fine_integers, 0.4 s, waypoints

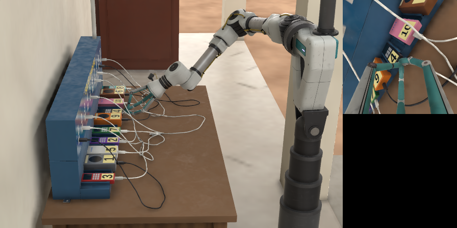R 682 -442 56, 79 -4 -62, -62 3 -79, 0, tips 0 1 194, 10 -3 197, -3 7 195. Base. Camera 664 1859 1052, -7 -91 -40, -100 8 0
68220,-44182,5567,-16422,17281,-8400,36,0,115,19385,1034,-337,19717,-272,723,19537,0,0,0

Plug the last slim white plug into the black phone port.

67972,-43957,5418,-16425,17237,-8386,900,0,529,19207,-1244,-644,18906,1151,-694,18944,12,4,1
